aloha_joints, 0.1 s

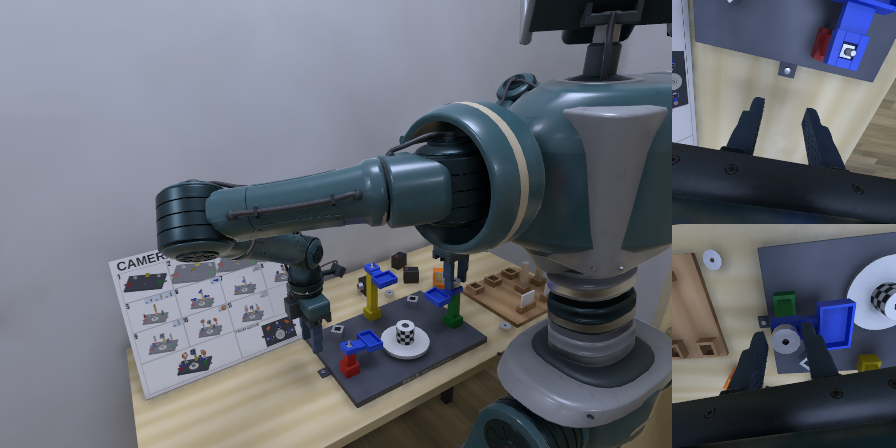R joints 97 12 -128 119 -103 57 -78, 296 -49 143, 1 -4 -100, -12 99 -4, 35. L joints 83 67 -122 116 68 -58 -34, 340 308 102, 0 0 -100, -100 1 0, 40. Torso joints 478. Base. Camera -294 572 662, 81 -43 -40, -49 -87 -6
[1.454, 1.163, -2.129, 2.025, 1.192, -1.005, -0.599, 0.36, 1.687, 0.207, -2.233, 2.077, -1.796, 0.997, -1.365, 0.32, 0.478, 0.000, 0.000, 0.000]

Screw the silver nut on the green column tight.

[1.455, 1.163, -2.129, 2.026, 1.193, -1.007, -0.598, 0.36, 1.723, 0.180, -2.267, 2.077, -1.775, 0.952, -1.853, 0.32, 0.477, 0.000, 0.000, 0.000]
